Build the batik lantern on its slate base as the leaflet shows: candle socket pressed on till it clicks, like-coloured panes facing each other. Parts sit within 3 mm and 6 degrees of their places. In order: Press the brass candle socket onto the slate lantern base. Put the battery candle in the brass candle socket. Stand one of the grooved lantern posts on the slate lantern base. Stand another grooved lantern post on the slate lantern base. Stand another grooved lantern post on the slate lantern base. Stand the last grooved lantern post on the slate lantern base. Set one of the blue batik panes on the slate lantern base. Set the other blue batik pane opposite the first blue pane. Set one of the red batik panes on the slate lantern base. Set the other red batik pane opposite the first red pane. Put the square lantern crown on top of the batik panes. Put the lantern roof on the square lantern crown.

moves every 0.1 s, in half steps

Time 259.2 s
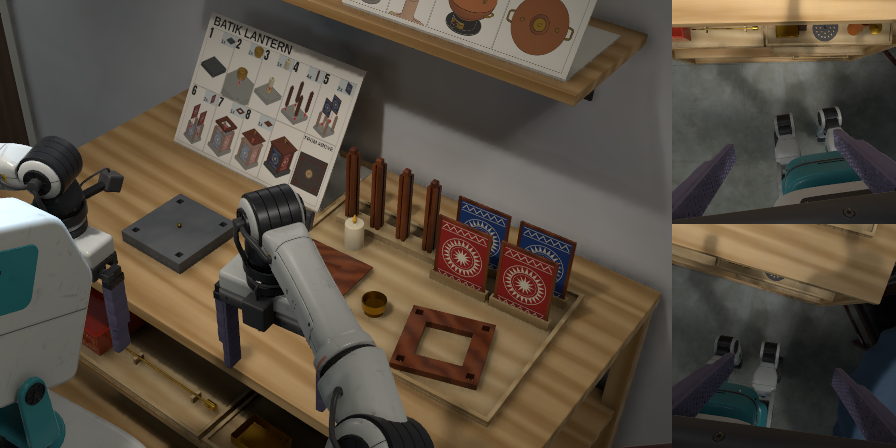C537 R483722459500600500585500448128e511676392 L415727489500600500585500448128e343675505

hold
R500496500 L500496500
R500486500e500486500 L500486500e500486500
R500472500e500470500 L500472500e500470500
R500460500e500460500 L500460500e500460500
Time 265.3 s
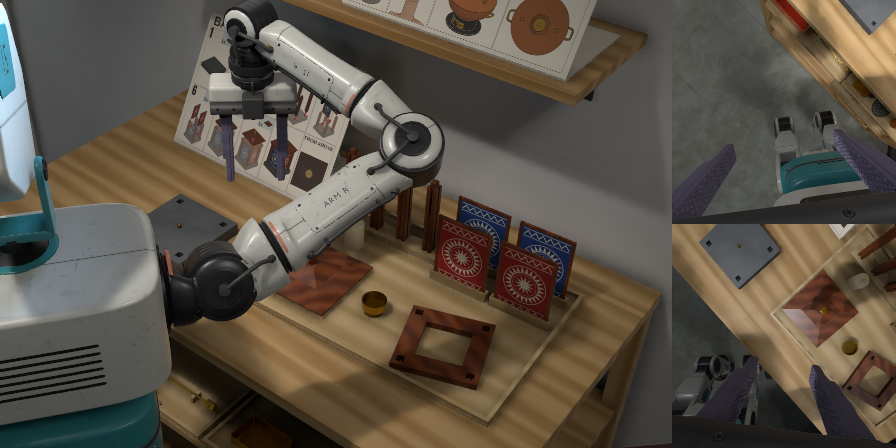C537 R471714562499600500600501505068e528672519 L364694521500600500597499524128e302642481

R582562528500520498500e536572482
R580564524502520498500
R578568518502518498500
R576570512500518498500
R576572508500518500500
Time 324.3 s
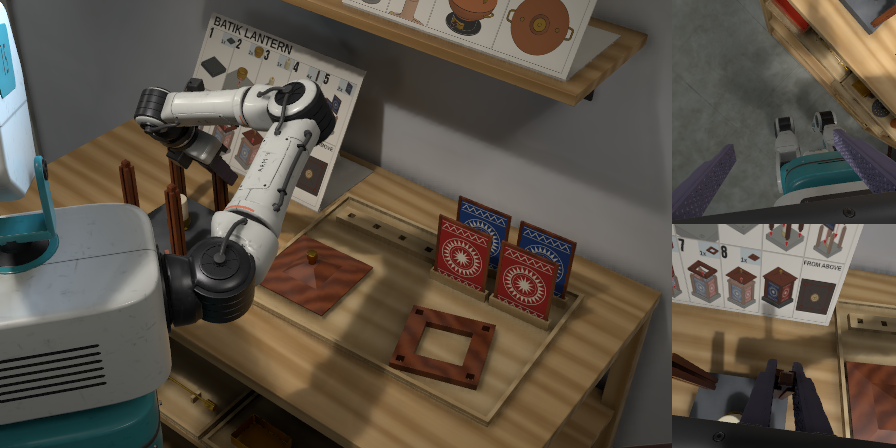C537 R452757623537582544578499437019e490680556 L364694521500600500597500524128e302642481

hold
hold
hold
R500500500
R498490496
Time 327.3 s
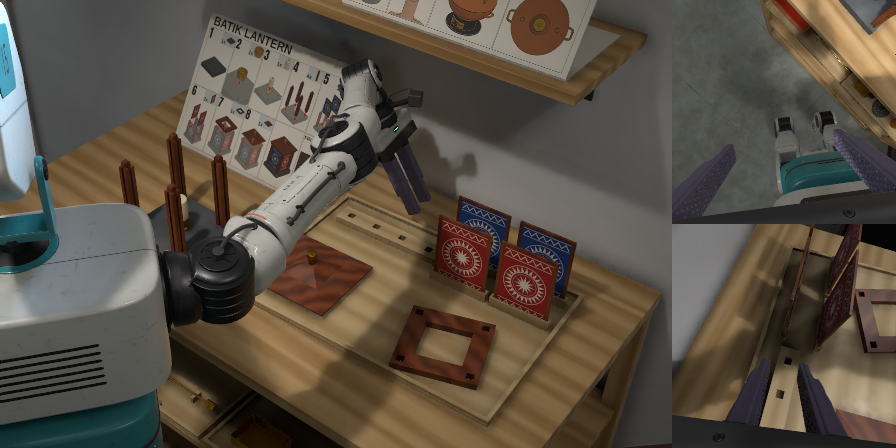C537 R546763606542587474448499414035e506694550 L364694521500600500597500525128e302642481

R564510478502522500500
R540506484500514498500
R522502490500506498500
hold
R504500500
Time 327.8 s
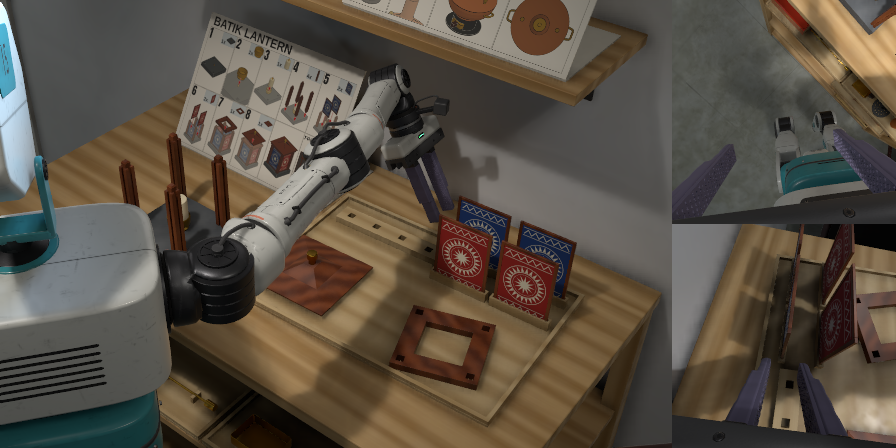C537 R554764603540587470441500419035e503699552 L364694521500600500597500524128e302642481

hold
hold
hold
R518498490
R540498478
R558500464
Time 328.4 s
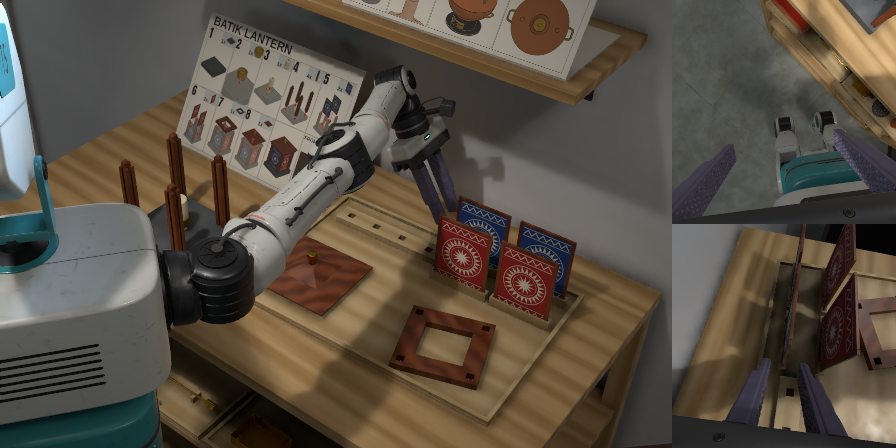C537 R558764601540587470441500419035e506699550 L364694521500600500597500524128e302642481

R564500456500498500500
R560500456
R550498462
R538500472
R526500480
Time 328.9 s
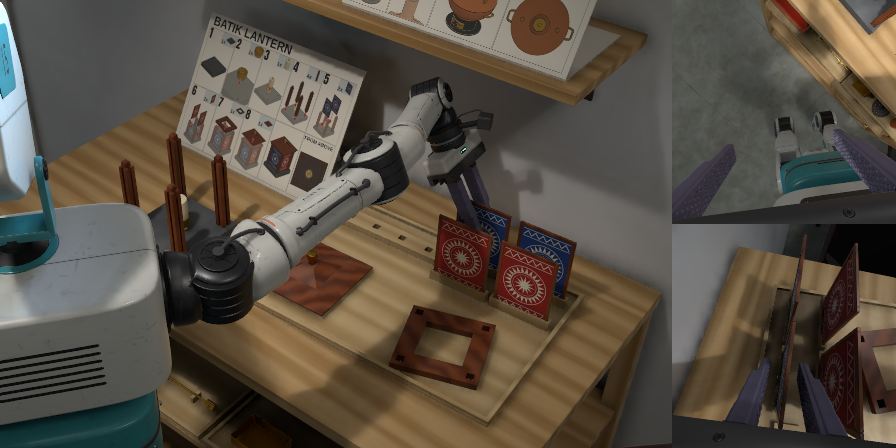C537 R573764591541587471442500419035e518696541 L364694521500600500597500524128e302642481

R514500490
hold
hold
hold
R500500500500500500464
hold
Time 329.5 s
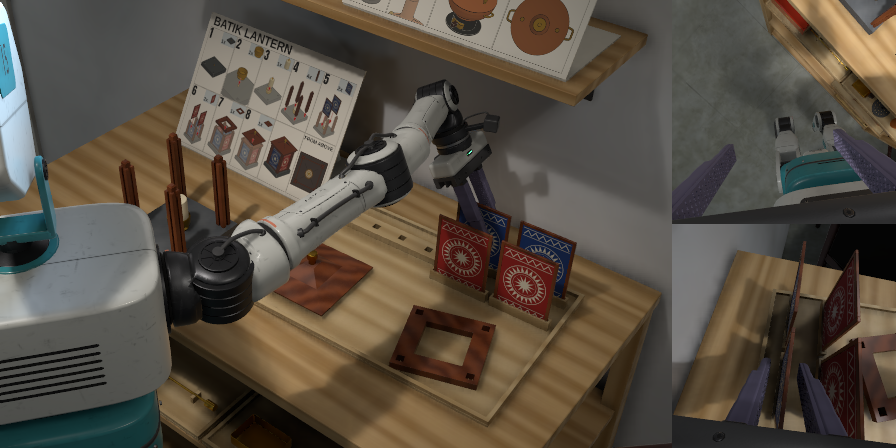C537 R575764589541587471442500419035e519696540 L364694521500600500597500525128e302642481

hold
hold
hold
hold
R500496502
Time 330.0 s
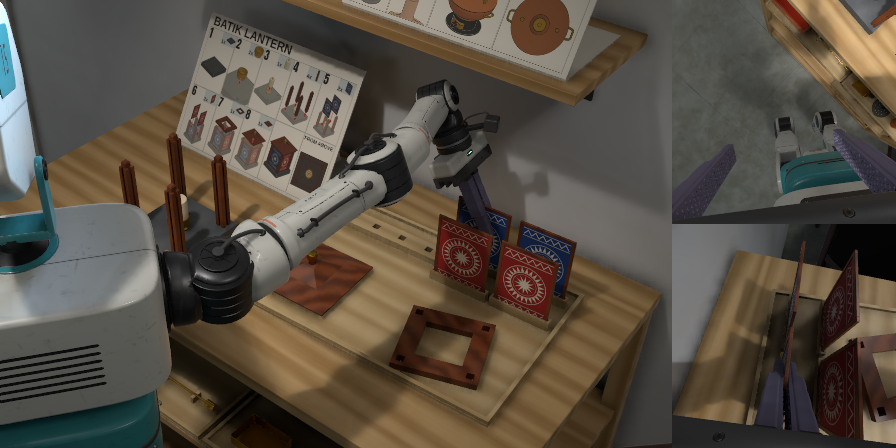C537 R575764589540587471442500419003e519696540 L364694521500600500597500524128e302642481

R500482502
R500466502
R492464502500498500500
R480474506500492500500
R454482512500484500500
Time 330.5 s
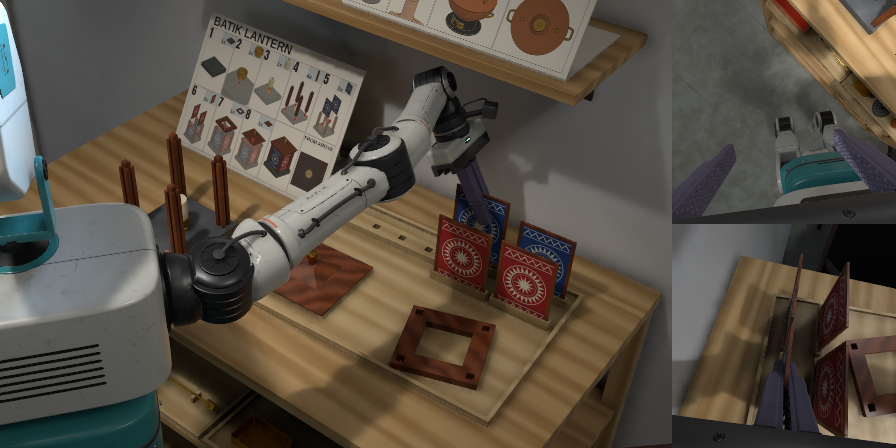C537 R573758590541587471443500418003e520693538 L364694521500600500597500525128e302642481

R426484518500474500500
R408482522500468500500
R402482524500468500500
R398484524498468502500e500484494
R398484526498466502500e492478504
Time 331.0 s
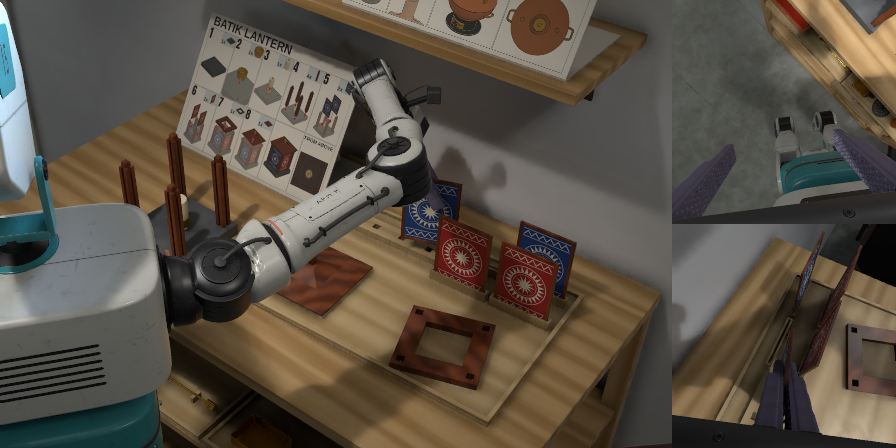C537 R549752596548586485470501405003e525689532 L364694521500600500597500525128e302642481

R398482526498464502500e490484508
R398480526500466502500e486486514
R398480526500466500500e480480518
R398476528500466500500e476480522
R400470528500466502500e474480522
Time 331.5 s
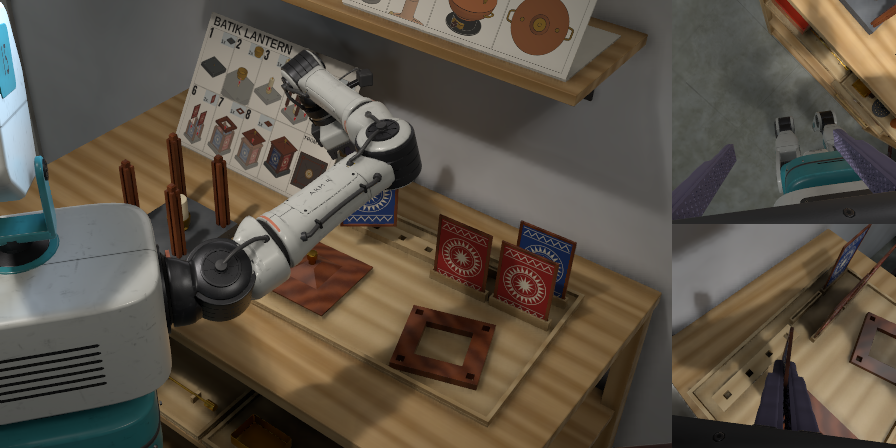C537 R521747604551586502502500400003e520684535 L364694521500600500597500524128e302642481

R402466526498464502500
R406456522500464502500
R410446520500466500500
R414438514500466500500
R416434510500466500500
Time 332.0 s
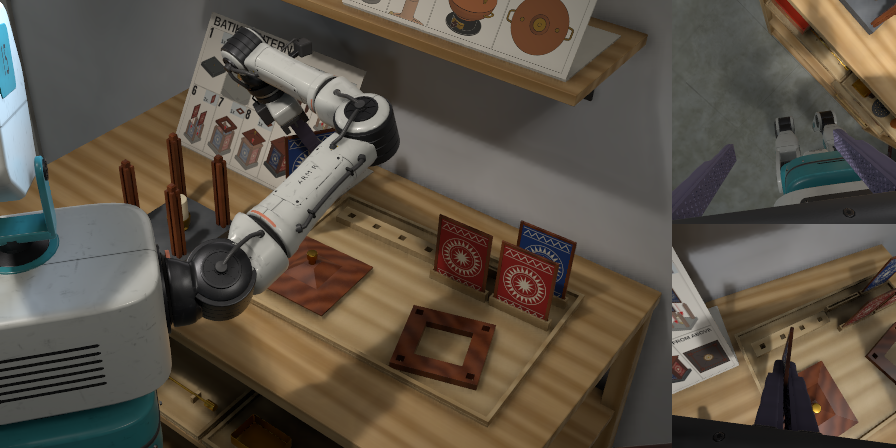C537 R495734609547586518535500406003e513677540 L364694521500600500597500525128e302642481

R416436508500466500500
R412440508500466500500
R408446512500466500500e460464512
R404454514500466500500e454466514
R400462518500464502500e452474516
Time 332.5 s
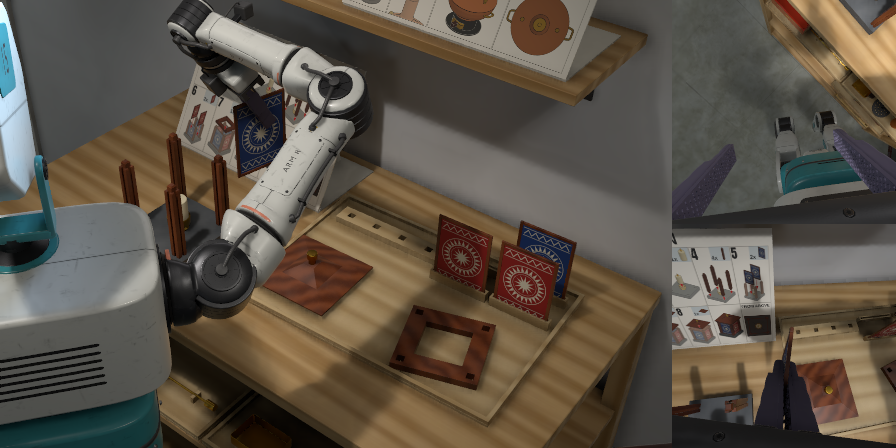C537 R471718612539586532563500422003e502668544 L364694521500600500597500524128e302642481

R396470524500466502500e446480520
R398480528500476500500e432482524
R398488530500484500500
R398494532
R400498534
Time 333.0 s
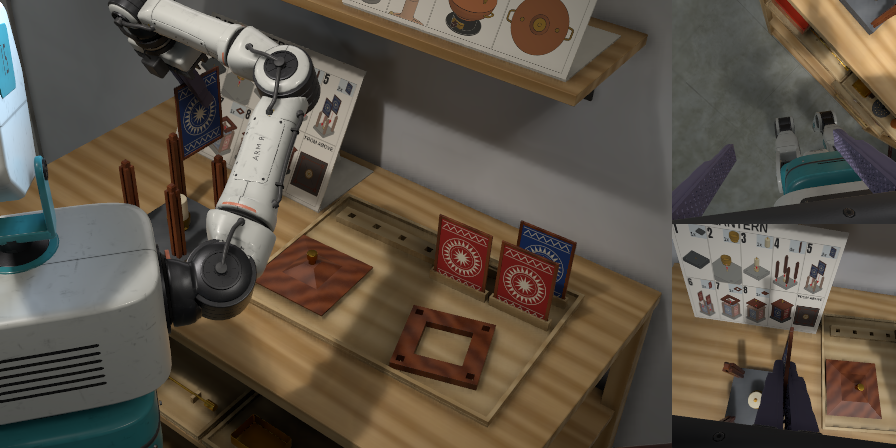C537 R443713620532587538577499437003e482664551 L364694521500600500597500525128e302642481

R402502536
R408506536
R426508530
R446510522
R470514514
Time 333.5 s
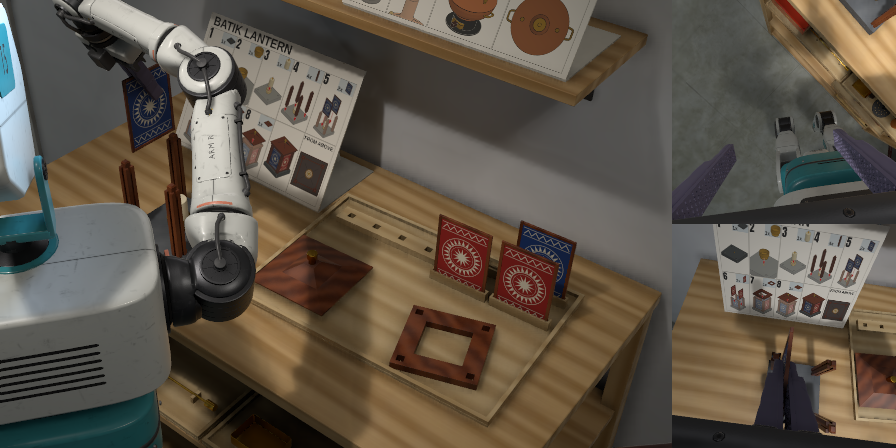C537 R421714628532587538577499437003e456667555 L364694521500600500597500525128e302642481

R488516508
R498510504
R500504500
hold
hold
hold
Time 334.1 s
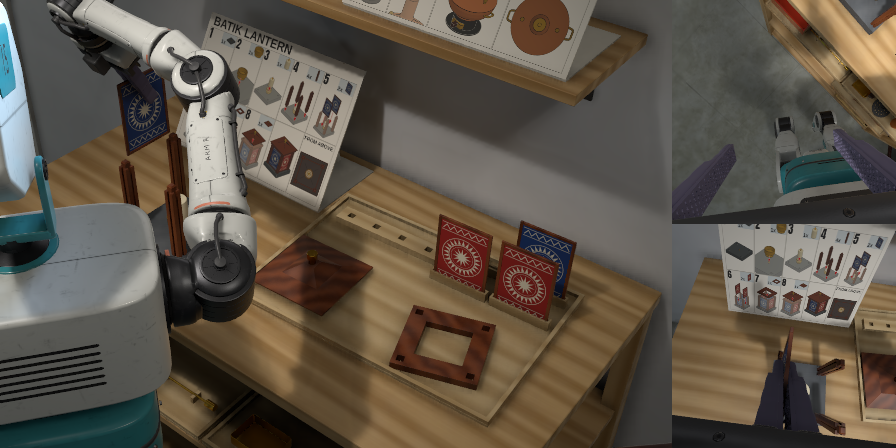C537 R419717629532587539577500437003e455669555 L364694521500600500597500525128e302642481

R500504500
R500510502500498500500
R502518502
R502522500
R500522500
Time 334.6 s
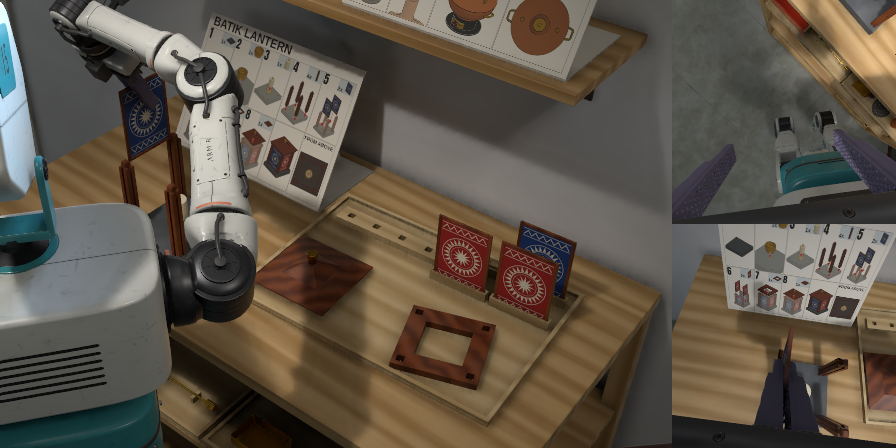C537 R419720629531587539578500437003e456670556 L364694521500600500597500524128e302642481

R500520500
R500520500
R500518500
R500512500
hold
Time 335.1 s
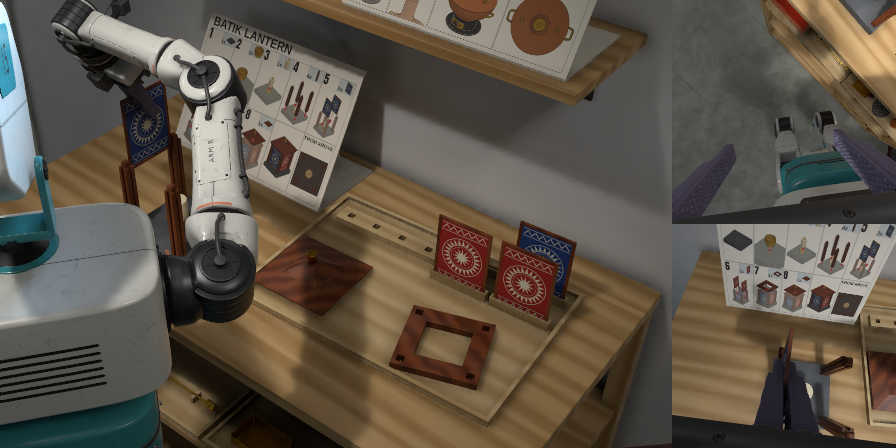C537 R419725629531587539578500437003e457672557 L364694521500600500597500525128e302642481

hold
hold
R500522500
R500546500
R500562500
R500568500
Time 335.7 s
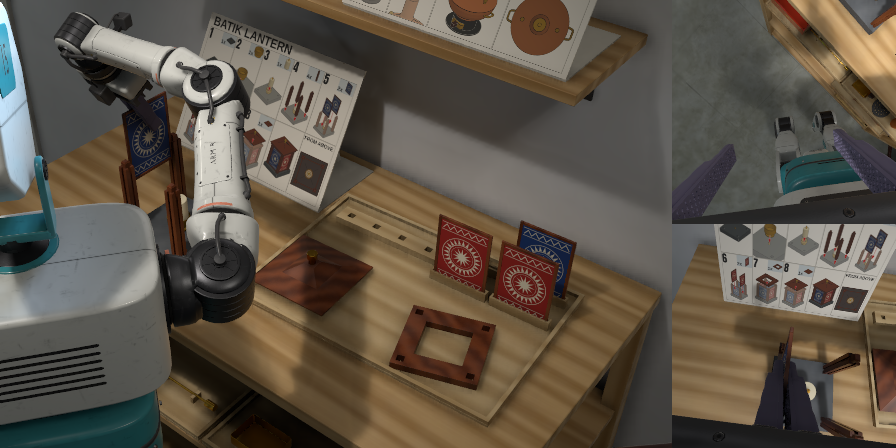C537 R419734629531587539578500437003e458675558 L364694521500600500597500524128e302642481

R500570500
R500570500
R500568500
R500566500
R500552500
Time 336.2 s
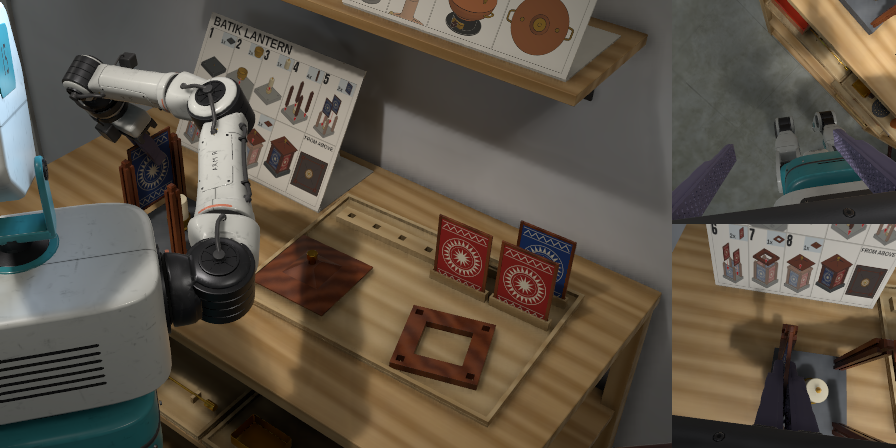C537 R419753629531587539578500437003e459683561 L364694521500600500597500524128e302642481

R500536500
R500524500
R500520500
R498512500
hold
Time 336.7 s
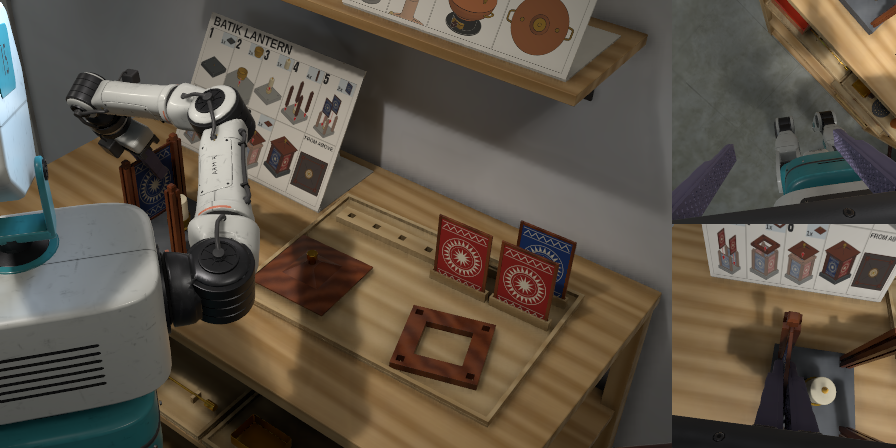C537 R419759629531587539578500437003e459687561 L364694521500600500597500524128e302642481

hold
R500502500500500500531
hold
hold
hold
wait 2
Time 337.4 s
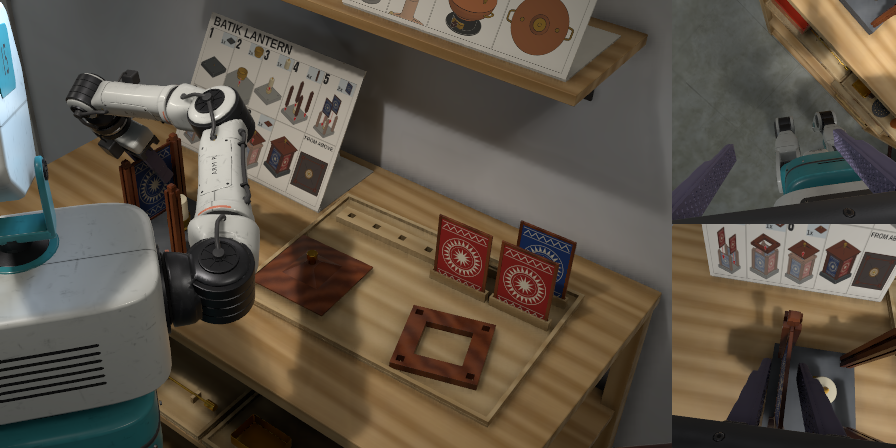C537 R419759629531587539578500437034e459687561 L364694521500600500597500525128e302642481

hold
hold
R500486500
R500464500
R500438500
R502420498
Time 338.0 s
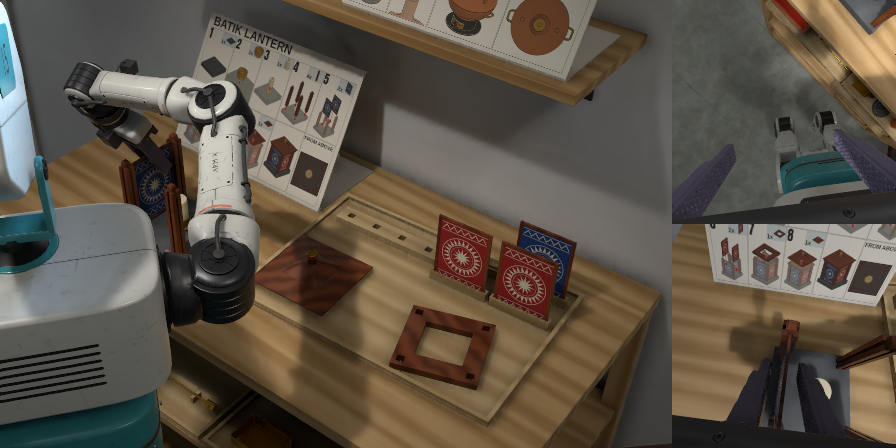C537 R419752629531587539578500438034e459683561 L364694521500600500597500525128e302642481

R510416498
R524422496
R542434492500502500500
R562446490500506500500e548464488
R582462486498514500500
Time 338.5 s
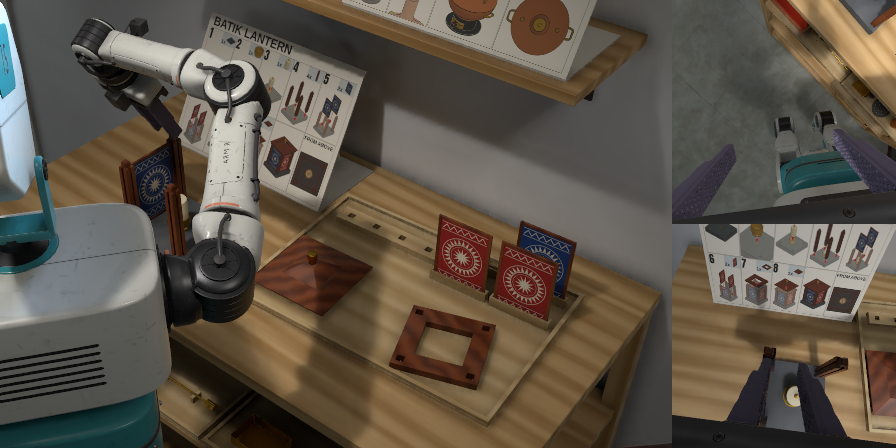C537 R428732628532587539577500436034e467673557 L364694521500600500597500524128e302642481

R598480480498524500500
R608494478500528500500
R610504478500530498500
R610512480498532498500
R608518478498530500500
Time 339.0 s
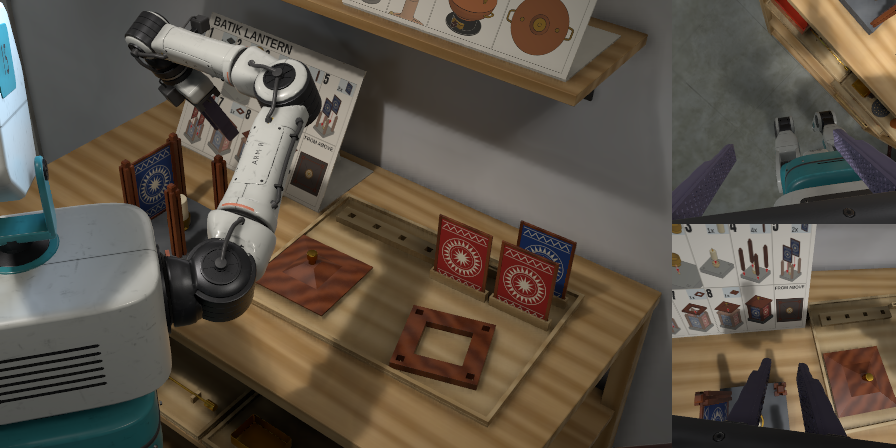C537 R457731622541587529558500419034e486672553 L364694521500600500597500524128e302642481

R608522478500530500500
R608524478500530500500
R604526478500530500500
R604526478498530498500e548512478
R606528478498530498500e544512478
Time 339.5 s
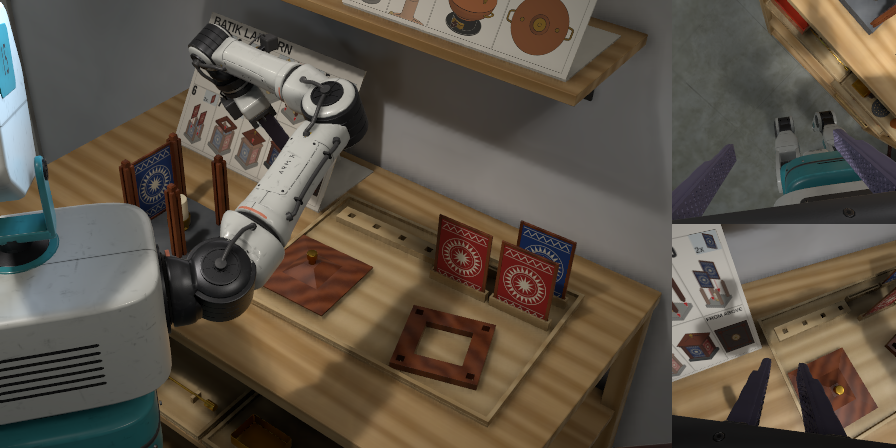C537 R486738616547587517534500406034e503676547 L364694521500600500597500524128e302642481

R606528480500532500500
R604530480500530500500
R604530480500530500500
R604530478500530500500
R602530478500530498500
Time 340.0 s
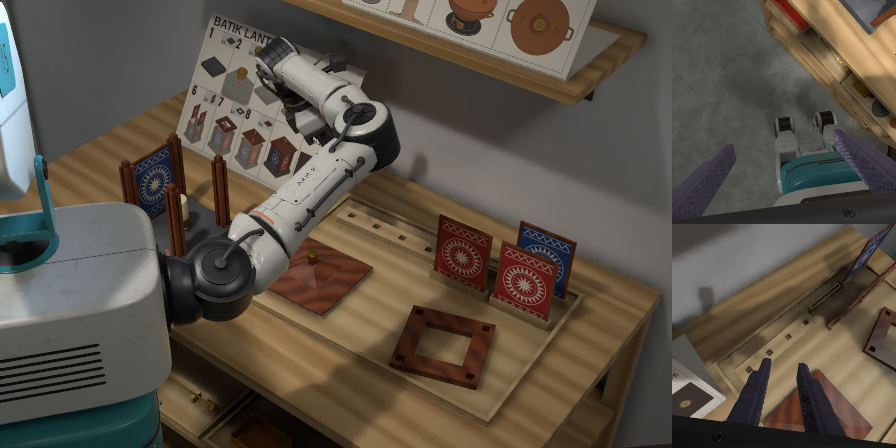C537 R514746610549587502505500400034e514682541 L364694521500600500597500525128e302642481

R602530476500530498500
R602530476500530500500
R602530474500528500500
R600530474500528498500
R600530472500530498500
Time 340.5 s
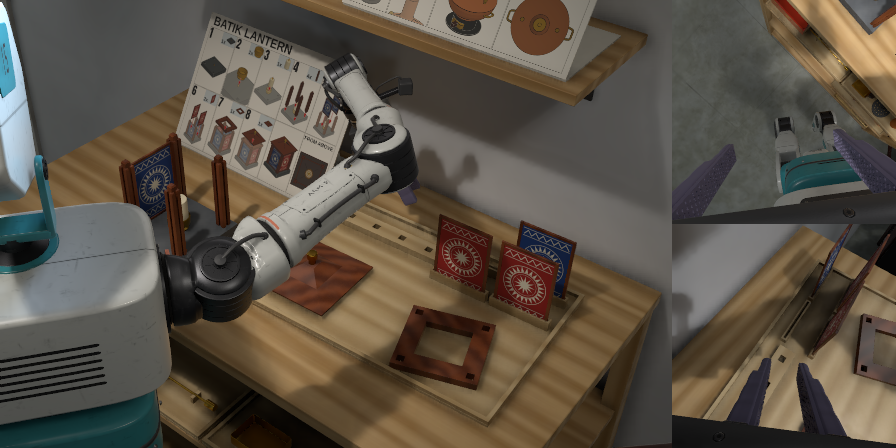C537 R542754603548587488477500403034e520688537 L364694521500600500597500524128e302642481

R598530468500530498500
R598530464502528500500
R596530460502528500500
R590528456500528498500
R580522454500526498500
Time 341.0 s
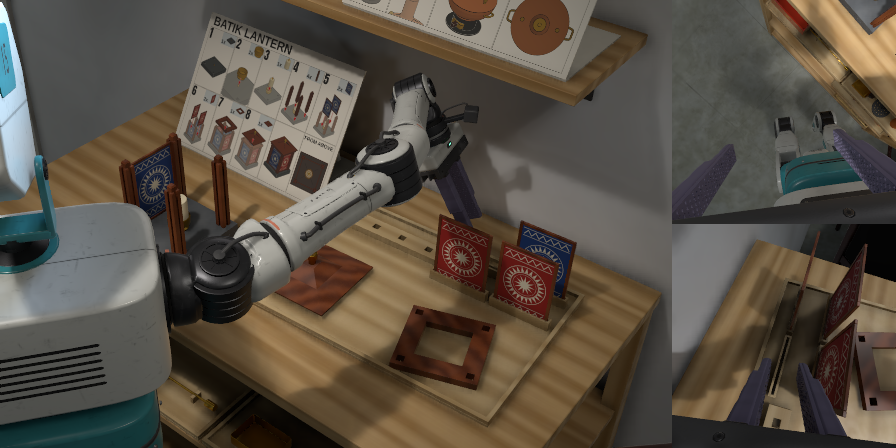C537 R566761593543587476453500412034e522694537 L364694521500600500597500524128e302642481

R564514460500522498500
R544506470500514498500
R524502484
R512500494500502500500
hold
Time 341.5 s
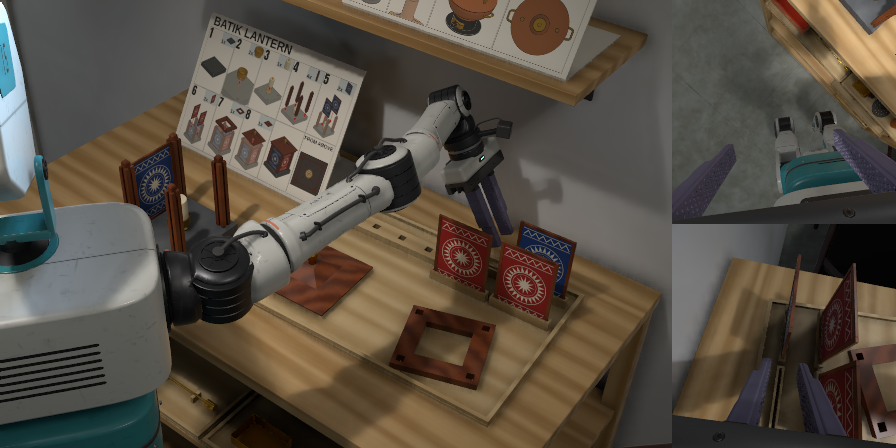C537 R580764585540587470441500420034e521697537 L364694521500600500597500525128e302642481

hold
hold
hold
R518500486502498500500
R538500474
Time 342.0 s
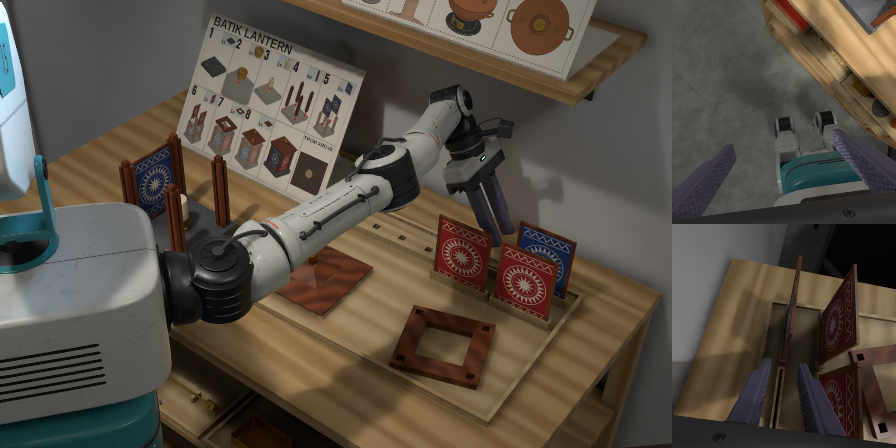C537 R581764584540587471441500419034e522696536 L364694521500600500597500525128e302642481

R556500460500498500500
R564498456
R562498456
R552500462
R540500472
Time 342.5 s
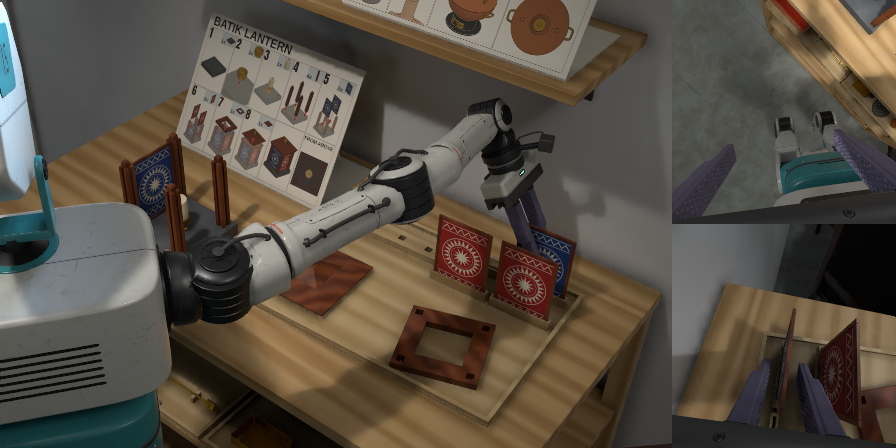C537 R596764573540587471442500419034e526698531 L364694521500600500597500524128e302642481

R526500482
R514500490
hold
hold
hold
